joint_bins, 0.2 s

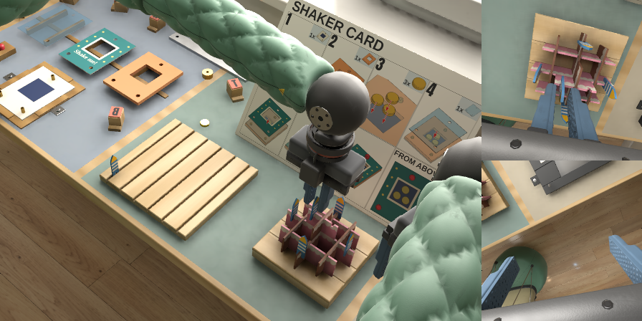R joints -9 117 16 106 117 -88 21, 633 -577 283, 0 0 -100, 0 -100 0, 110. L joints 105 -3 -99 76 -73 84 -90, 741 -312 131, 0 0 -100, 21 -98 0, 16. Torso joints 465. Camera 223 -719 903, 45 52 -73, 79 -61 5

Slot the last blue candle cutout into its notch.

128 128 128 128 128 128 128 255 129 128 129 128 129 130 128 36 128
